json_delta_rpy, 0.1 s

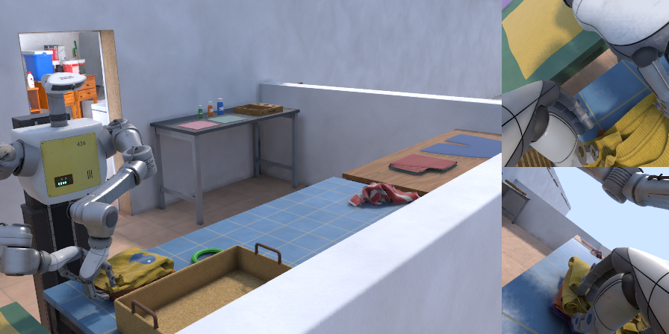R 514 -179 65, -1 50 -86, -1 86 50, 26, tips 15 30 134, 25 72 135, 7 72 135, -11 72 131. L 649 -177 66, 0 46 -89, -1 89 46, 25, tips 15 -30 134, 24 -72 135, 6 -71 135, -11 -72 131. Base. Camera 1897 -773 810, -69 67 -28, 70 71 -3

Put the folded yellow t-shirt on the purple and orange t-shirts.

{"right": {"position": {"x": -0.2, "y": -3.3, "z": 1.6}, "rotation": {"roll": -1.5, "pitch": -0.2, "yaw": 0.0}}, "left": {"position": {"x": -0.2, "y": -2.8, "z": 2.5}, "rotation": {"roll": -1.3, "pitch": 0.5, "yaw": 0.0}, "grip": 0.25}}
